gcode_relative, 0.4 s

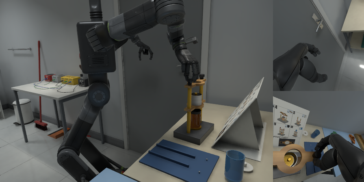R 402 -263 310, 0 0 -100, 21 -98 0, 25, tips 14 27 124, 24 66 125, 6 67 125, -10 43 55, -22 42 51. L 325 427 344, 0 0 -100, -100 -10 0, 70, tips 15 -4 124, 24 -89 126, 6 -90 126, -10 -40 66, -22 -39 59. Base. Camera 41 -1089 503, 12 96 -27, 99 -14 -5

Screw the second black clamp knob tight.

T1 G91 G1 X-0.6 Y-0.8 Z-0.3 A0.0 B0.2 C44.9 S34.3
T1 M100 (thumb) 0.9 -3.2 1.0
T1 M100 (index) 0.0 3.7 0.0
T1 M100 (middle) 0.0 4.5 0.1
T1 M100 (ring) 0.2 -2.7 4.7
T1 M100 (little) -0.5 -1.3 4.2
T2 G91 G1 X-0.5 Y-0.3 Z0.2 A0.0 B0.0 C0.0 S70.5
